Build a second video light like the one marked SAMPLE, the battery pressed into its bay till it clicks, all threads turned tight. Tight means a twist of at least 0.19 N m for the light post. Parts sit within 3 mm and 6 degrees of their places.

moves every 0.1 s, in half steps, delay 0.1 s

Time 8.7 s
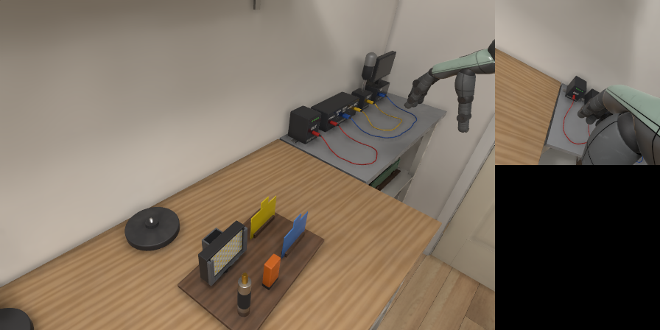C536 R614581421500600500451500587115t519487648i527625649m505626650r484626645e637589342

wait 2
Ri501500500m501500500r500488501
Ri502500500m502500500r500451492
Ri503500500m502500500r502430465
Rm502500500r503441438
Rr504473445
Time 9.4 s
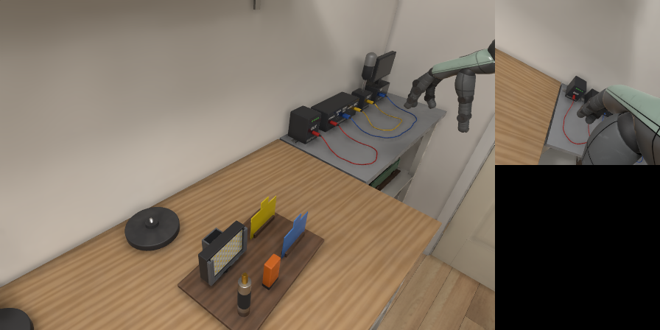C536 R614581421500600500451500587115t519487648i529625649m507626650r483575635e637589342

hold
Rr500500491
hold
B500500502
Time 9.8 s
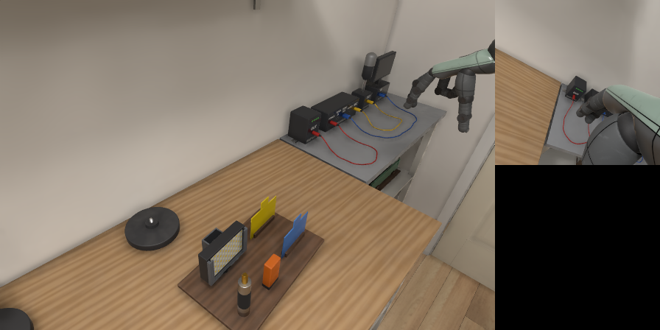C536 R614581421500600500451500587115t519487647i530625649m508626650r487548580e637589342

B500500507
B500500514
B500500521
R498500500 B500500528
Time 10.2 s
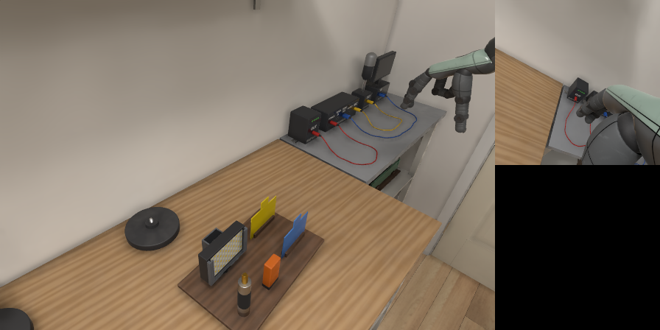C536 R611581421500600500449500586115t519487647i530625649m508626650r487548580e635589341

B500500534
R498500500 B500500540
B500500545
R499500498 B500500550
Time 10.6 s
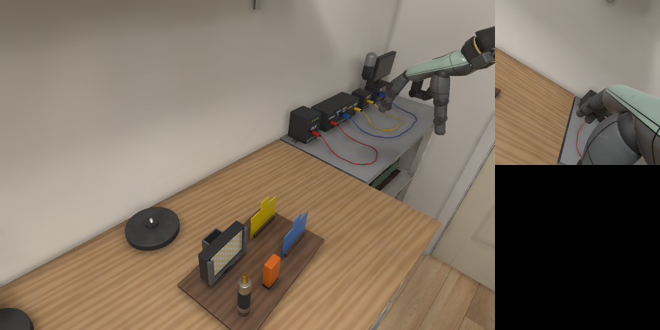C536 R595581416500600500440500580115t519487647i530625649m508626650r487548580e627589340

B500500554
R498500500 B500500558
B500500561
B500500564
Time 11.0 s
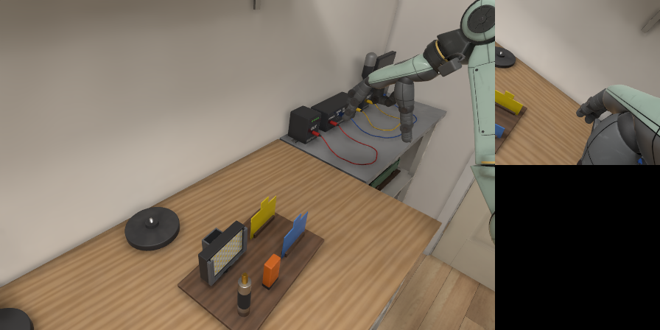C536 R570581404500600500428500569115t519487647i530625649m508626650r487548580e615589335

B500500566
R500498498 B500500567
B500500567
B500500567
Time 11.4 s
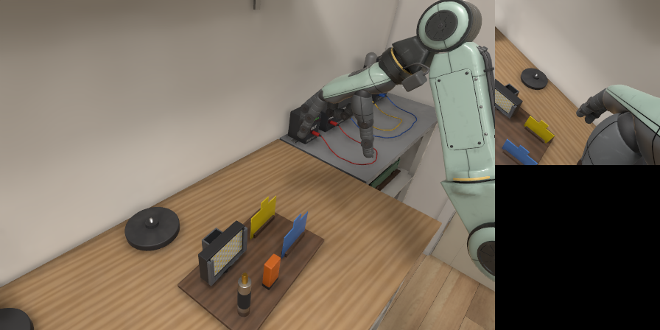C536 R543581385500600500415500553115t519487647i530625649m508626650r487548580e601589326

R500500500 B500500566
B500500564
B500500562
B500500559
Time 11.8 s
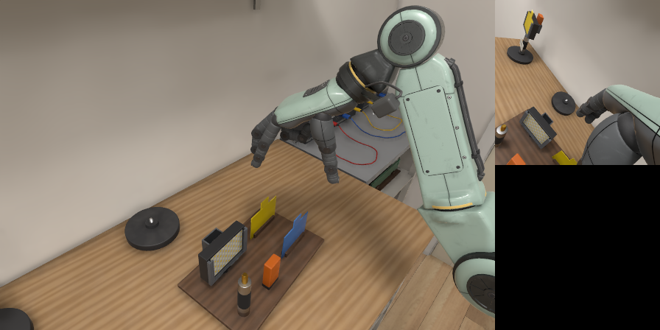C536 R520581361500600500406500535115t519487647i530625649m508626650r487548580e589589315

B500500555
B500500550
B500500545
B500500539
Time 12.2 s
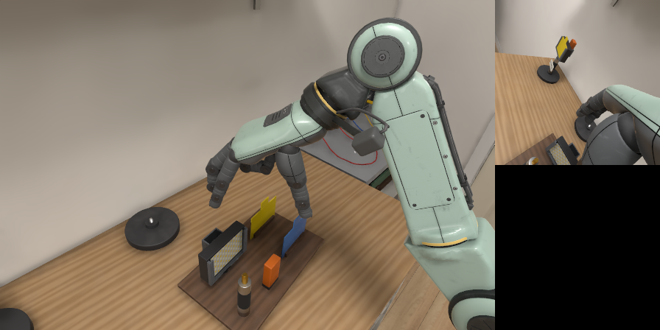C536 R505581337500600500402500519115t519487647i530625649m508626650r487548580e581589303

B500500534
R501500502 B500500528
B500500521
B500500514
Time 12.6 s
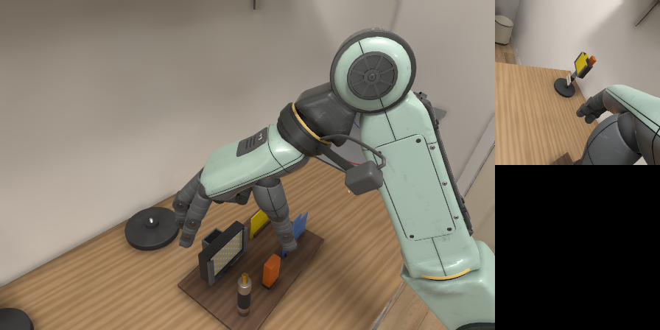C536 R498581322500600500400500508115t519487647i530625649m508626650r487548580e577589296

R501500502 B500500508
B503500502
B513500500
B527500499
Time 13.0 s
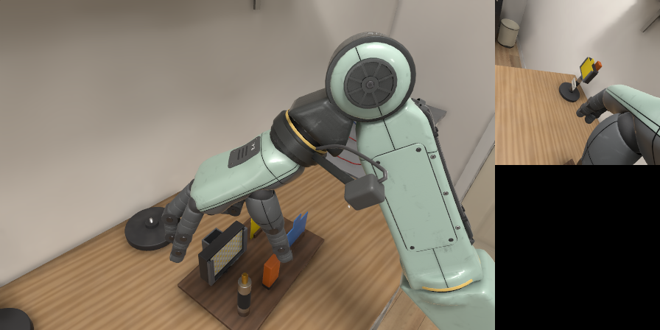C536 R497581317500600500400500505115t519487647i530625649m508626650r487548580e575589294

B538500499
B546500499
B550500500
B550500500
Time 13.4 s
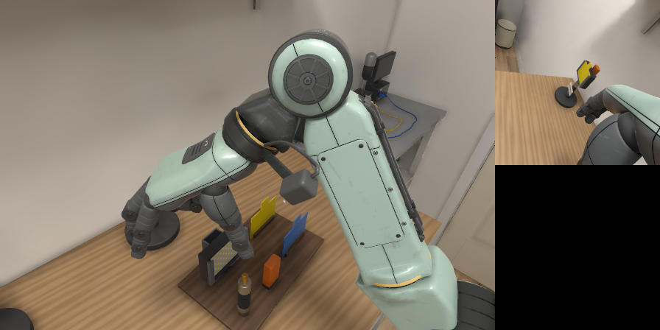C536 R481581319500600500400500505115t519487647i530625649m508626650r487548580e560589295

B545500500
B537500500
B525500500
B511500499
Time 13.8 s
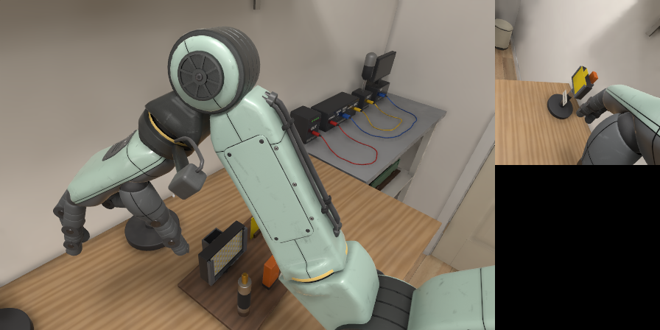C536 R461582320500600500400500505115t519487647i530625649m508626650r487548580e540589296

B502500495
B499500486
B499500475
R497502503 B500500466
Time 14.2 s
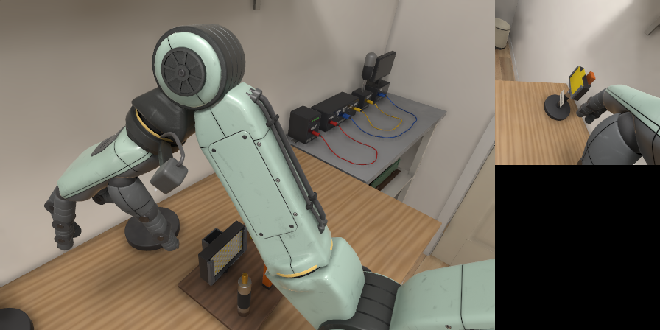C536 R460581322500600500400500507115t519487647i530625649m508626650r487548580e538589297

B500500457
B500500450
R504498501 B500500444
B500500440
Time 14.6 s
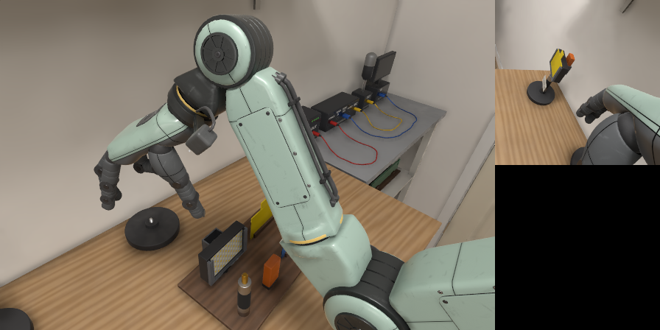C536 R468582342500600500402500520115t519487647i530625649m508626650r487548580e543589306

R502500500 B500500438
B500500438
B500500439
B500500443
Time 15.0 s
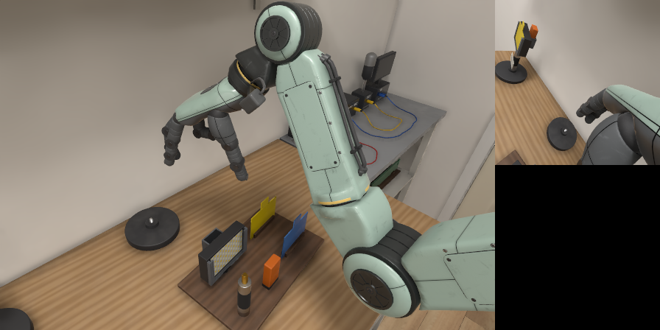C536 R485581367500600500407500538115t519487647i530625649m508626650r487548580e552589319

B500500448
B500500454
B500500463
B500500472
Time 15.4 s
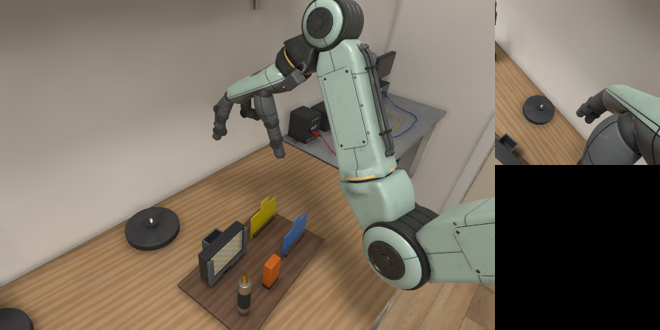C536 R504581387500600500415500552115t519487647i530625649m508626650r487548580e562589328

B500500482
R497500497 B500500492
hold
hold
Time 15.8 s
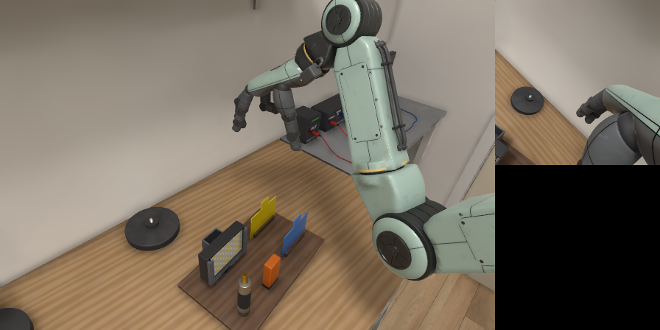C536 R511581393500600500418500557115t519487647i530625649m508626650r487548580e566589330

hold
hold
hold
R499514479500490500500t500503501i500494501m500497500
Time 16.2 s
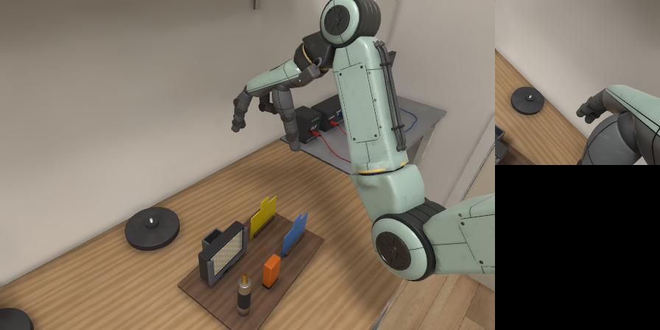C536 R511581392500600500418500557115t519487647i530625649m508626650r487548580e565589330

R496530456500480500500t500506501i500491501m500493500
R496540439500472500500t500509501i500489500m500490500
R496544429500468500500t500510500i500490500m500490500
R495548427500466500500t500510500i500490500m500490500
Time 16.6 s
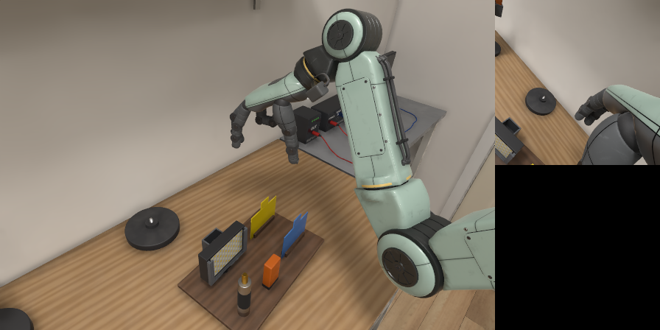C536 R510587384500600500411500546104t520493649i530615650m508619650r487548580e568594325

R494548429498466500500t500511500i500490500m500490500
R496548429498466500500t500511500i500489500m500489500
R496550429498466500500t500511500i500489500m500489500
R495550427498466500500t500511500i500489500m500489500
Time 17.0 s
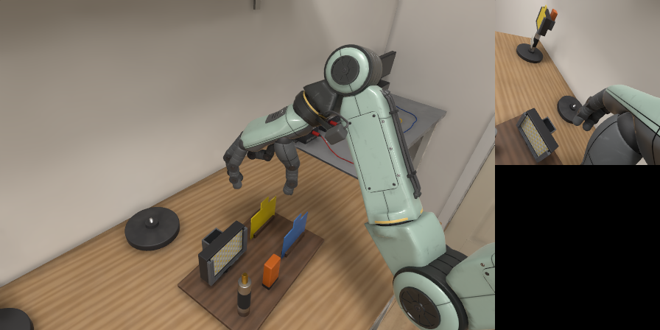C536 R509598368500600501402500521078t520507649i530602650m508606650r487548580e572600314

R495548427498466501500t500510500i500490500m500489500
R494548429498468501500t500510500i500495500m500489500
R495546433498468500500t500509500i500495500m500495500
R497540442500472500500t500502500m500495500
